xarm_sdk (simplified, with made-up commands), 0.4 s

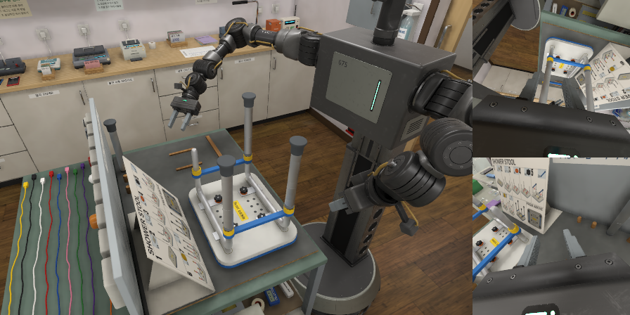R 574 -449 237, 71 49 -51, 57 -82 0, 48. L 459 270 359, -9 -57 -82, 99 -16 0, 45. Base. Camera 937 553 876, -43 -67 -61, -84 54 -1
right.set_servo_cartesian([573.5, -448.5, 237.2, 179.9, -59.7, 34.9])
right.set_gripper_position(367)
left.set_servo_cartesian([459.2, 269.9, 359.2, 179.9, 35.1, 81.0])
left.set_gripper_position(348)
base.move(0.0, 0.0, 0.0)

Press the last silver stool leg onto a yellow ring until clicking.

right.set_servo_cartesian([634.9, -506.2, 206.0, 180.1, -59.9, 16.3])
left.set_servo_cartesian([459.6, 270.4, 358.6, 179.9, 35.0, 81.0])
base.move(-0.1, 0.0, 0.0)
